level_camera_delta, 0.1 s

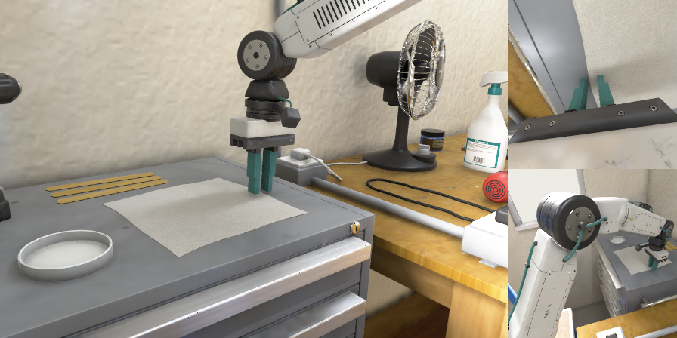R 15 241 742, -4 100 -3, -76 -5 -65, 20. Camera 1227, 0 27 96, 100 -1 0

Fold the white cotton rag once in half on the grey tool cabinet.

R500508500500500500500
